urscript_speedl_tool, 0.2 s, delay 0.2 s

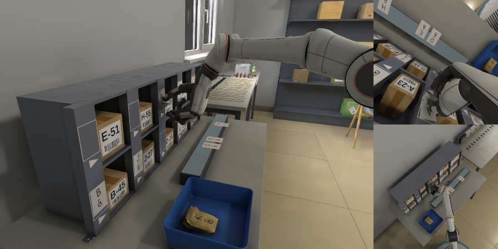R -60 241 813, -89 33 33, 29 94 -17, 36, tips 21 36 178, 34 93 178, 9 93 178, -14 57 94, -31 55 85. Base. Camera 485, 0 36 93, 100 -1 0

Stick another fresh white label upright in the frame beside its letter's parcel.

speedl(in_tool([0.049, 0.041, -0.023, -0.06, -0.01, -0.06]), a=5)
rq_move(187)
set_thumb([0.008, 0.032, -0.007])
set_index([0.000, 0.000, 0.000])
set_middle([0.000, 0.000, 0.000])
set_ring([0.000, 0.000, 0.000])
set_little([0.000, 0.000, 0.000])
set_base([0.000, 0.000, 0.00])
